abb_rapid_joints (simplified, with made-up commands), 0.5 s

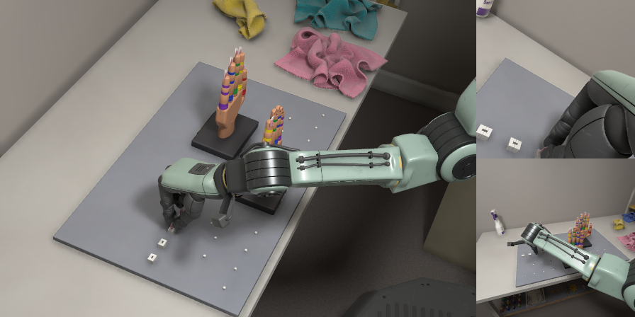R joints -23 13 82 -36 -64 56, 672 141 48, 17 -4 -98, 89 -43 17, 0, tips 19 45 149, 23 61 150, 8 52 84, -14 48 74. Torso joints 630. Base. Camera 523 1120 1154, 3 -73 -69, -98 -14 10
MoveAbsJ [-23.1,13.4,82.0,-36.1,-64.3,56.1], v10, fine, tool0;
g_MoveTo 0.0;
Set_thumb [19.2,44.9,149.0];
Set_index [22.8,61.1,149.9];
Set_middle [8.3,52.1,83.6];
Set_ring [-13.6,48.3,74.5];
Set_torso [629.9];
Set_base [0.0,0.0,0.0];

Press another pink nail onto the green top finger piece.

MoveAbsJ [-22.4,11.6,91.9,-33.8,-70.5,50.4], v100, fine, tool0;
Set_thumb [21.2,56.1,145.2];
Set_index [23.6,55.5,146.5];
Set_middle [8.3,52.1,76.9];
Set_ring [-13.6,49.6,69.6];
Set_base [-0.2,0.0,0.0];
